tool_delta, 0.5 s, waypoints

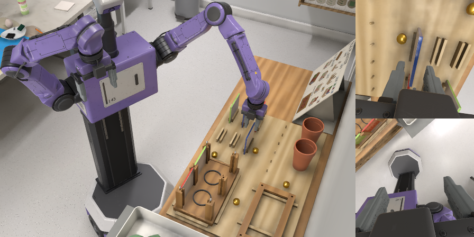R -258 853 961, 0 100 0, -81 0 -58, 94. L 298 1302 1221, 0 100 0, -89 0 45, 34. Base. Camera 1454, -1 72 70, 100 1 0

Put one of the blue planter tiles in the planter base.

R500500500 L498502576 B500500500
